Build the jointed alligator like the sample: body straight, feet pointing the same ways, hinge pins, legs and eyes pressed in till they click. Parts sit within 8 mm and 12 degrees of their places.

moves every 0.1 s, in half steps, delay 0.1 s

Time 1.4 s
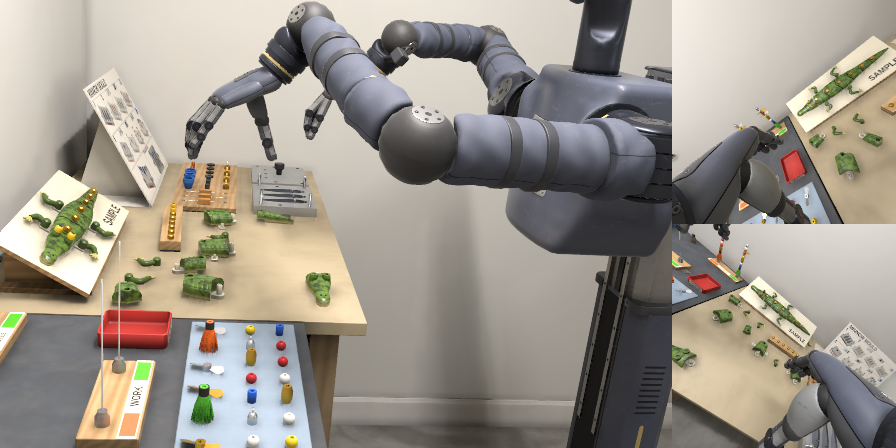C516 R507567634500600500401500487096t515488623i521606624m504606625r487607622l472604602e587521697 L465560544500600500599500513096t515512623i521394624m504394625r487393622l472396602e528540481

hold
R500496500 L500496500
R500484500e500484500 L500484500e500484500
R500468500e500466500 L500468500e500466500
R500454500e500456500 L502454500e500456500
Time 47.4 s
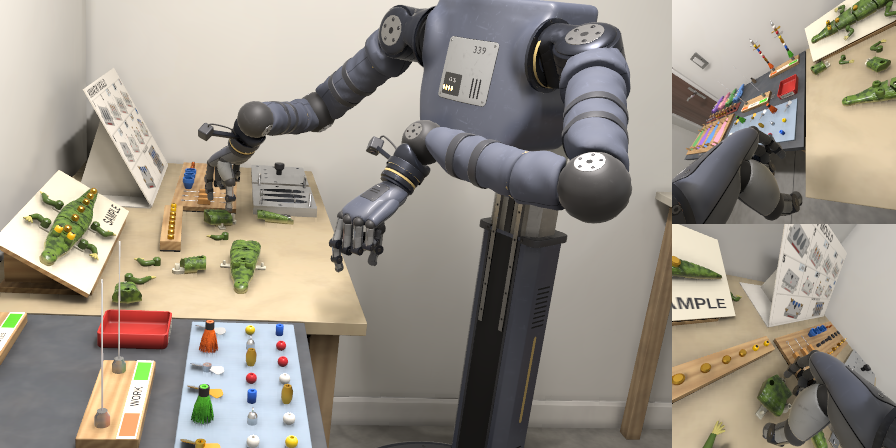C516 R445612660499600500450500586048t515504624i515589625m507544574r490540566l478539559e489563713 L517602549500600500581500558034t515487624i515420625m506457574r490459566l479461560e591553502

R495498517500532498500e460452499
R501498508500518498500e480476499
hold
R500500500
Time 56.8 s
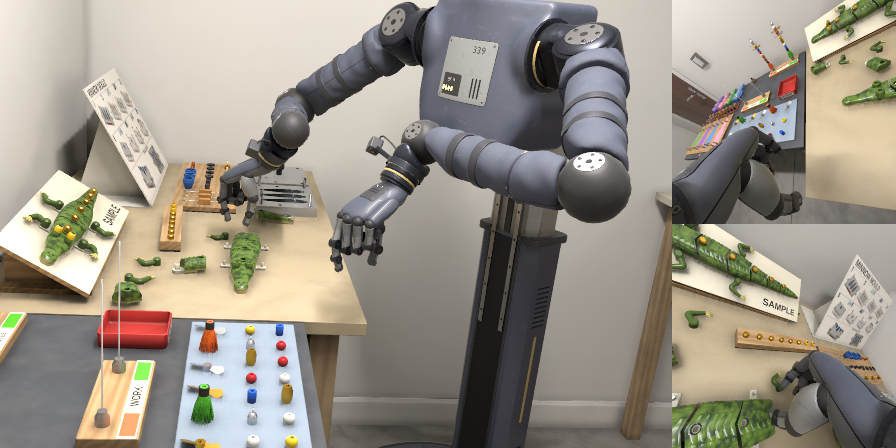C516 R458613632500600499418501557015t515525624i516565625m507543573r490540566l479540559e481565698 L517602549500600500581500558034t515487624i515420625m506457574r490459566l479461560e590553502

R475496530502562500500t501512498i501491498m500500499r500500498l500500499e437424477
R474496532502562500500t499496502i499506502m500500502r500500501l500500501e448430481
R482498525500548500500t500506499i501495499m500500499r500500499l500500499e470456487
R489498516500532500500t499495502i499507502m500500501r500500501l500500501e487478494
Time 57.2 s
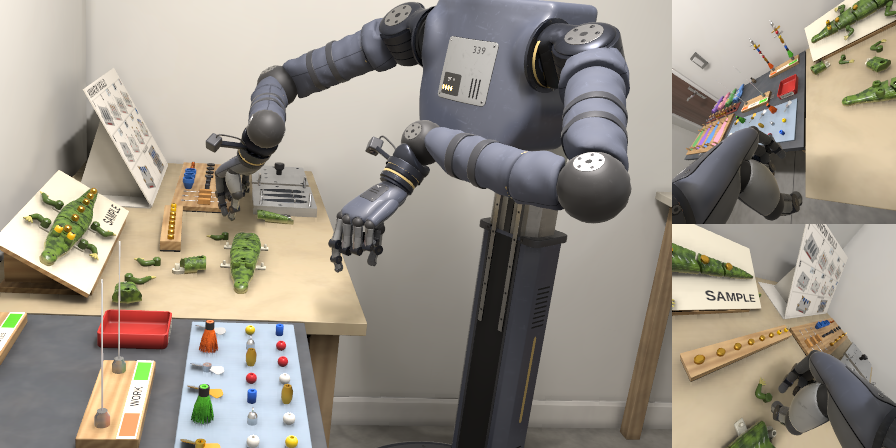C516 R453612638500600500448500586009t515529624i516562624m507543574r490540565l479539559e470552694 L517602549500600500581500558034t515487624i515420625m506457574r490459566l479461560e590553502

R495500507500516498500t500497501r500500501e494492497
Ri499507501
Rt500498500
hold
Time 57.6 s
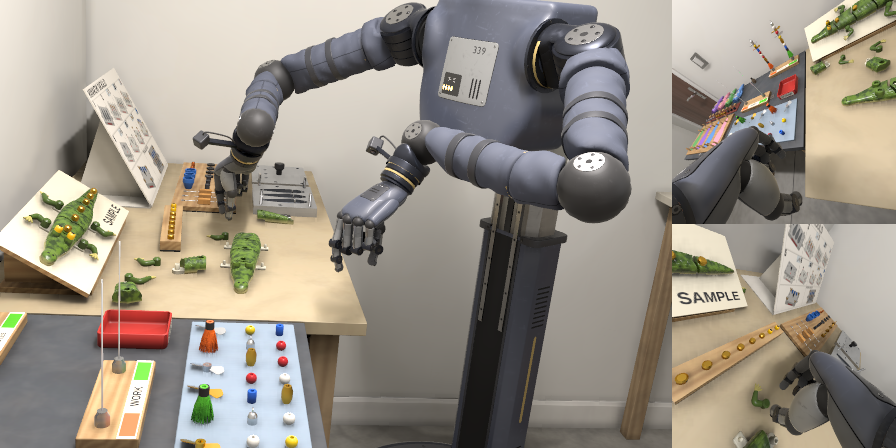C516 R452612639500600500455500589014t515527625i515567625m507543574r490540566l478539559e470551694 L517602549500600500581500558034t515487624i515420625m506457574r490459566l479461560e590553502

hold
R502508500
R500520500
R500536500
R500548500500498500500
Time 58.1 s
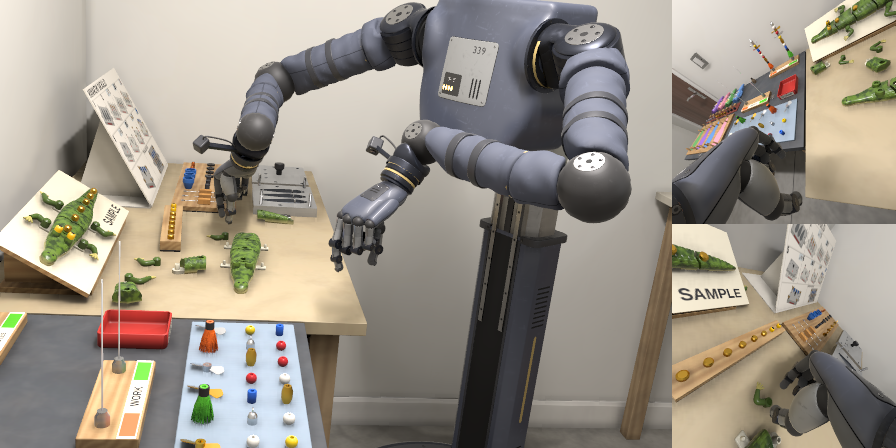C516 R452615639500600500454500589014t515526624i515567625m507543574r490540566l478539559e470552694 L517602549500600500581500558034t515487624i515420625m506457574r490459566l479461560e590553502

R500544498
R500530500
R500514500
hold
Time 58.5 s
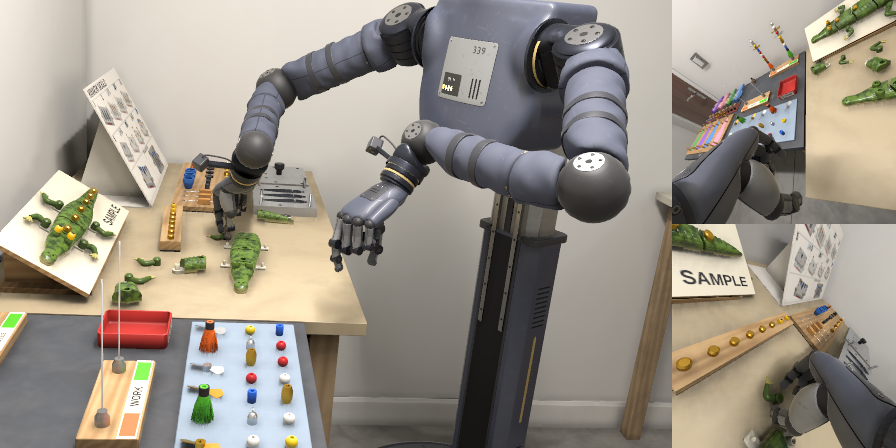C516 R452624639501600500454500589014t515526624i515567625m507543574r490540566l478539559e471555692 L517602549500600500581500558034t515487624i515420625m506457574r490459566l479461560e590553502

hold
Rt500504500i500498500
Rt500505500i500496500
Rt500505500
Rt500504500i500496500
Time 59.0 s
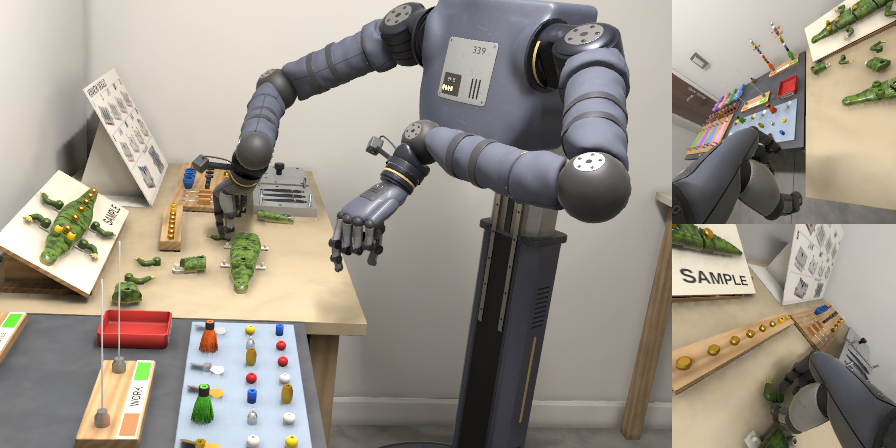C516 R452624639500600500454500589009t515530624i515565625m507543574r490540566l478539559e471555692 L517602549500600500581500558034t515487624i515420625m506457574r490459566l479461560e590553502

Rt500504500i500496500
Rt500504500i500496500
Rt499504500i500496500
Rt500501499i500498499
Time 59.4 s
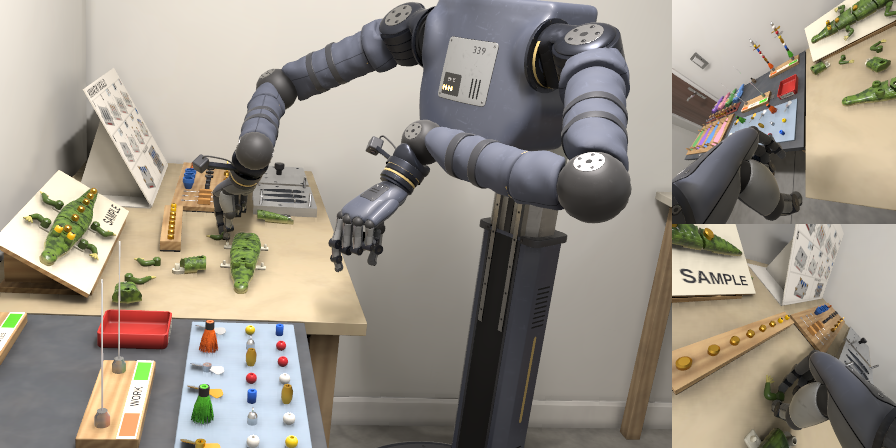C516 R452624639500600500454500589004t515534625i515561626m507543574r490540566l478539559e471555692 L517602549500600500581500558034t515487624i515420625m506457574r490459566l479461560e590553502

Rt501506498i501494498m500500498r500500498l501500499
Rt501508497i501492497m500500497r500500497l501500497
Ri501493498m500500497
Rm500500497r500500497
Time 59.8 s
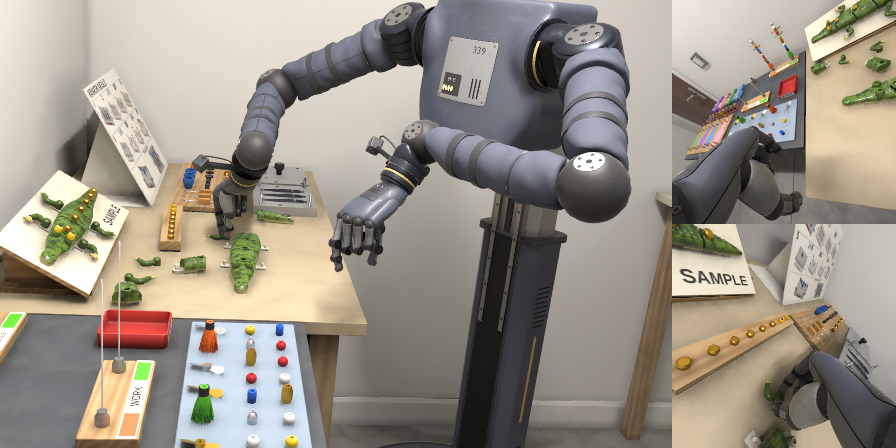C516 R452624639500600500454500589002t515535624i516560625m507544572r490540563l479539557e471555692 L517602549500600500581500558034t515487624i515420625m506457574r490459566l479461560e590553502

Ri501493498m500500497r500500497l501500498
Rm500500497l501500498
Rm500500497r500500497l500500498
R500498500m500500497l500500498
R500488500
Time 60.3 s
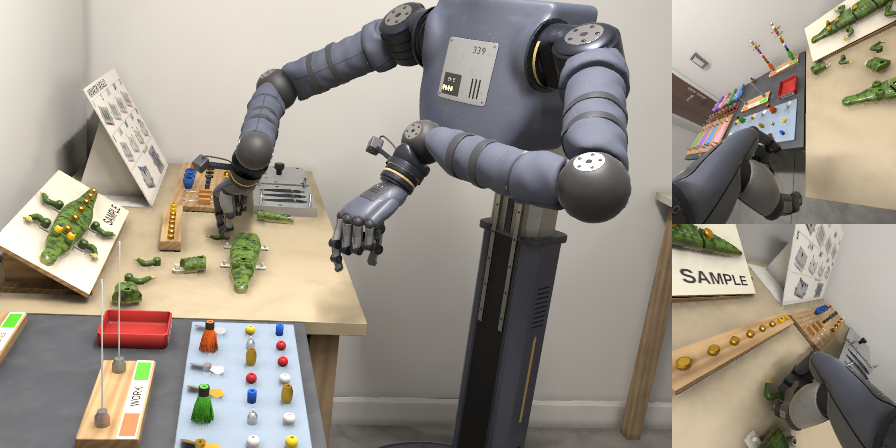C516 R452624639500600500454500589002t515535624i516560625m507544568r490540560l479539555e471555692 L517602549500600500581500558034t515487624i515420625m506457574r490459566l479461560e590553502

R500472500m500500497r500501498l500501498
R503460496500490500500
R506456491500480502500
R508466487500476502500m500501498r500501498l500501499e491478505
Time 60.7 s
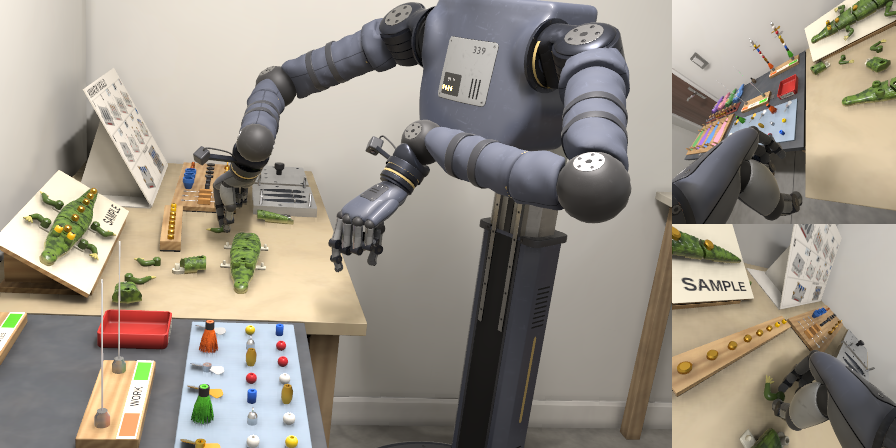C516 R452617638500600500449500586002t515535624i516560625m507544564r490541558l479540552e470552694 L517602549500600500581500558034t515487624i515420625m506457574r490459566l479461560e590553502

R508480487500476500500
R507490483500470500500
R510496479500462500500r499502499l500501499
R515498472500448500500
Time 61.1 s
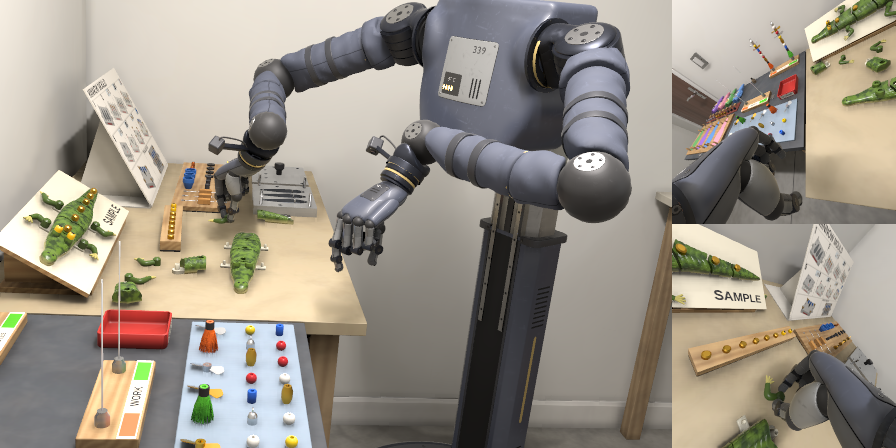C516 R454613635500600500432500573003t515535624i516560625m507545563r490541556l478541552e469550694 L517602549500600500581500558034t515487624i515420625m506457574r490459566l479461560e590553502

R520498465500434500500
R520498463500428500500
R520498463500426500500e499480518
R521500461498424500500e499476518
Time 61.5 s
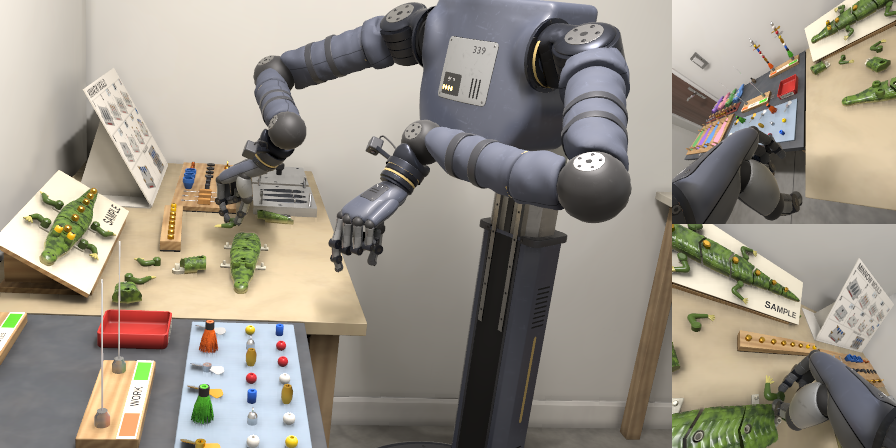C516 R458613627500600500406500533003t515535624i516560625m507545563r490543556l478542551e469547697 L517602549500600500581500558034t515487624i515420625m506457574r490459566l479461560e590553502

R521500461498424500500e501476520
R521498461500426500500
R521498461500426500500
R521500459498424498500
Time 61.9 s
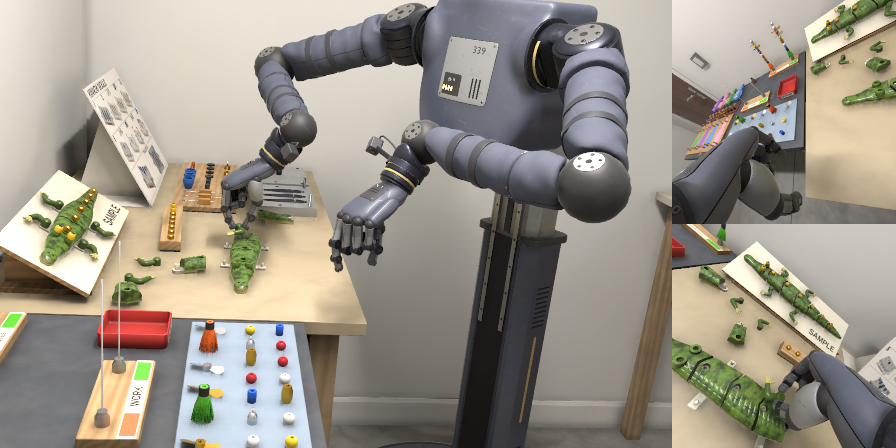C516 R462613619500600501403500477003t515535624i516560625m507545563r490543556l478542551e469542701 L517602549500600500581500558034t515487624i515420625m506457574r490459566l479461560e590553502

R521500461498424498500
R520500463498426500500e498476510
R518498463498426500500e494474501
R521498461500426500500e489476492
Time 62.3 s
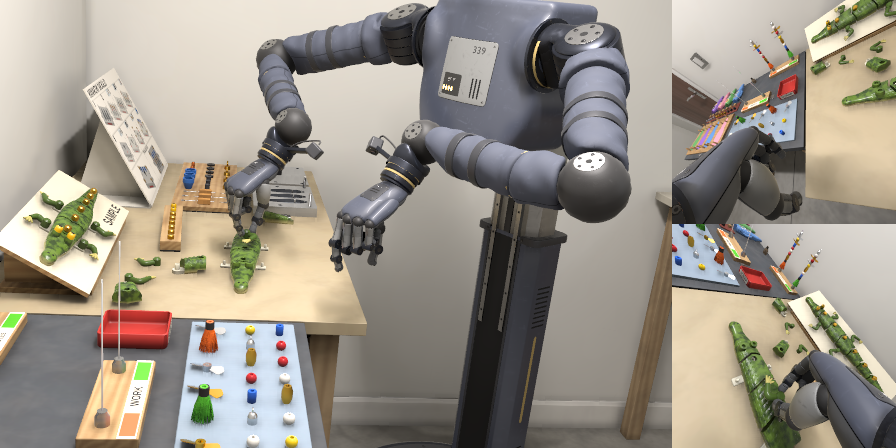C516 R466613611500600500425500433003t515535624i516560625m507545563r490543556l478542551e469539703 L517602549500600500581500558034t515487624i515420625m506457574r490459566l479461560e590553502

R521500461500424500500
R521500459498424498500
R519500461498426498500
R518500464500432500500
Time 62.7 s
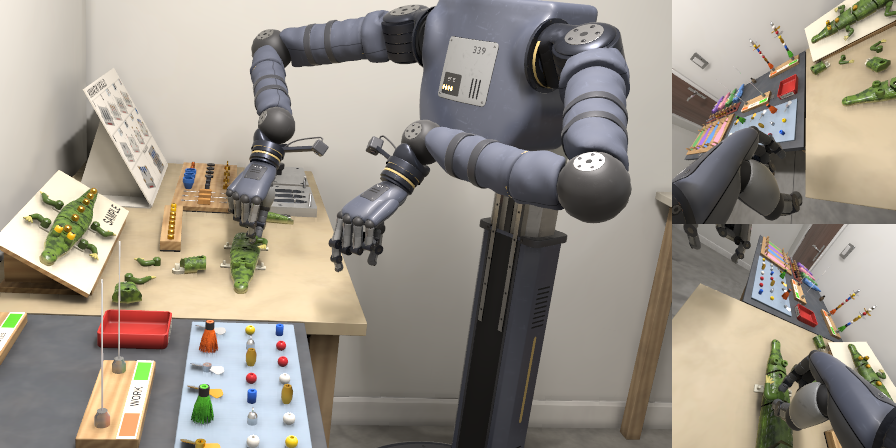C516 R472613602500600500480500402003t515535624i516560625m507545563r490543556l478542551e465532697 L517602549500600500581500558034t515487624i515420625m506457574r490459566l479461560e590553502

R515500468500440500500
R510504477500458500500e480468450
R504508487500478500500e489484470
R503508496500490500500e496498487
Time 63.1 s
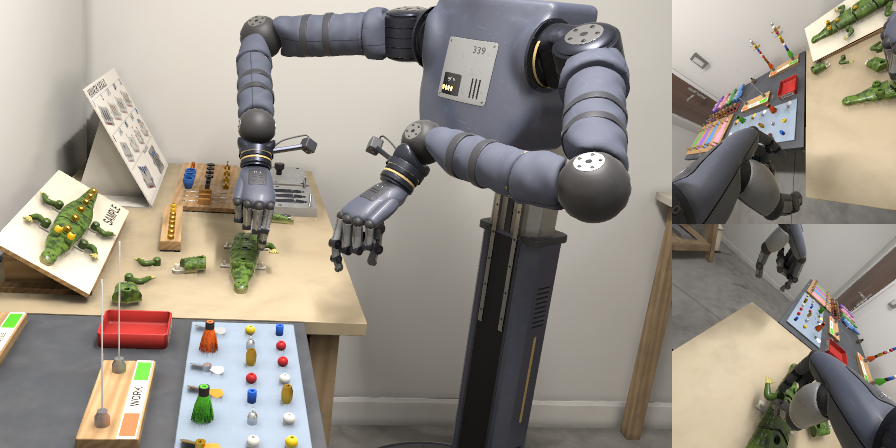C516 R474614596500600500517500401003t515535624i516560625m507545563r490543556l478542551e461526687 L517602549500600500581500558034t515487624i515420625m506457574r490459566l479461560e591553503

Re499498496
hold
hold
hold
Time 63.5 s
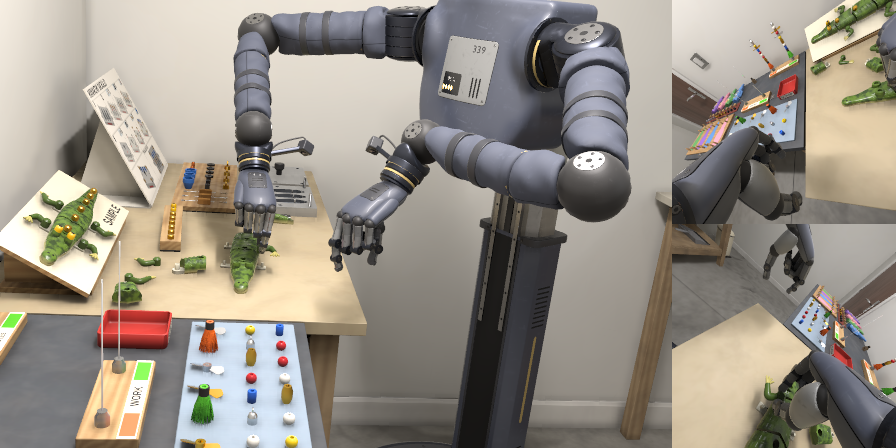C516 R475614596500600500520500402003t515535624i516560625m507545563r490543556l478542551e460526687 L517602549500600500581500558034t515487624i515420625m506457574r490459566l479461560e591553503

hold
R502504511
R505510519
R505518517
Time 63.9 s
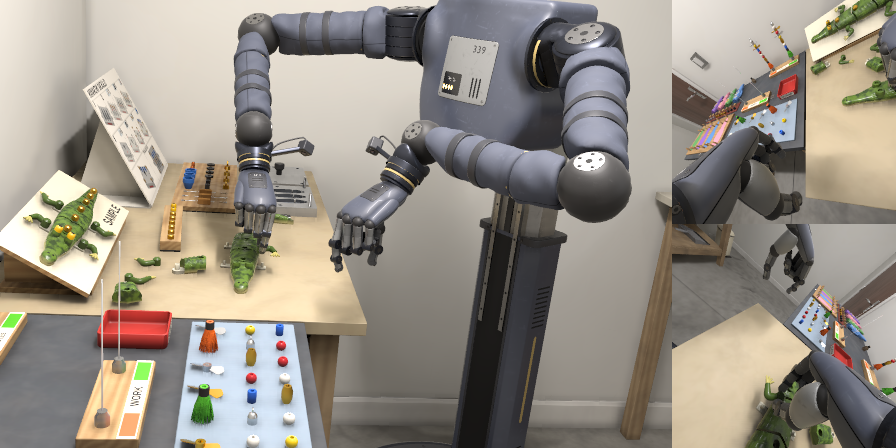C516 R475615596500600500520500402003t515535624i516560625m507545563r490543556l478542551e461526687 L517602549500600500581500558034t515487624i515420625m506457574r490459566l479461560e591553503

R502524511
R499524504500498500500
R500520500
R500518498
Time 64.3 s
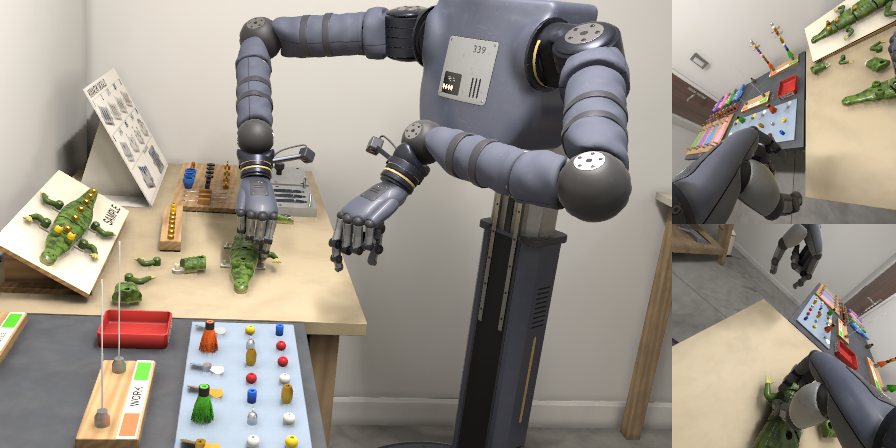C516 R475620599500600500520500402003t515535624i516560625m507545563r490543556l478542551e461528688 L517602549500600500581500558034t515487624i515420625m506457574r490459566l479461560e591553503

R500516500
hold
hold
hold
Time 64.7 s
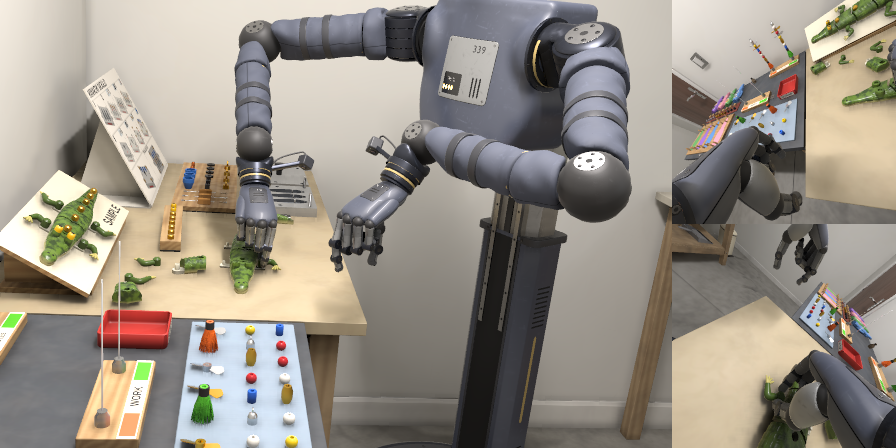C516 R475622599500600500520500402003t515535624i516560625m507545563r490543556l478542551e461529687 L517602549500600500581500558034t515487624i515420625m506457574r490459566l479461560e591553503

Rt501503499i501496499
Rt500501500i500499500
Rt500499500i500502500
Rt500497500i500503500
